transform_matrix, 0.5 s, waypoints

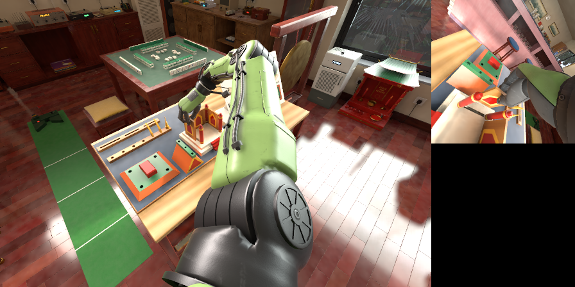R 394 -618 162, 23 -8 -97, 52 85 6, 3, tips 15 37 126, 25 54 127, 7 56 125, -10 41 61. Base. Head -70 46. Camera 78 -76 663, 24 -65 -72, -94 -34 0
matrix: -0.820 0.523 0.234 0.394 0.521 0.850 -0.075 -0.618 -0.238 0.060 -0.969 0.162; gripper: 0.003; thumb: 0.015 0.037 0.126; index: 0.025 0.054 0.127; middle: 0.007 0.056 0.125; ring: -0.010 0.041 0.061
base: 0.000 0.000 0.000
head: -1.221 0.804

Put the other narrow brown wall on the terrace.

matrix: -0.822 0.520 0.234 0.394 0.519 0.852 -0.069 -0.618 -0.235 0.064 -0.970 0.152; gripper: 0.000; thumb: 0.017 0.046 0.123; index: 0.024 0.048 0.125; middle: 0.006 0.053 0.125
base: 0.000 0.000 -0.001
head: -1.220 0.804
